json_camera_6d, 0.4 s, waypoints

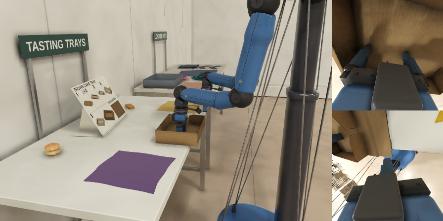R 242 -4 1682, -12 96 -26, 22 28 93, 0. L 80 128 1388, 3 96 28, 24 -28 93, 94. Base. Camera 531, -2 -96 -28
{"right": {"position": [0.242, -0.004, 1.682], "rotation": [-0.969, -0.050, 0.242, 0.219, 0.285, 0.933], "gripper": 0.000}, "left": {"position": [0.080, 0.128, 1.388], "rotation": [-0.970, -0.043, 0.239, 0.242, -0.280, 0.929], "gripper": 0.094}, "base": [0.000, 0.000, 0.000]}

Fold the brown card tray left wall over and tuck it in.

{"right": {"position": [0.247, 0.010, 1.694], "rotation": [-0.969, -0.048, 0.243, 0.216, 0.319, 0.923], "gripper": 0.000}, "left": {"position": [0.080, 0.139, 1.390], "rotation": [-0.970, -0.040, 0.241, 0.243, -0.278, 0.929], "gripper": 0.094}, "base": [0.000, 0.000, 0.000]}
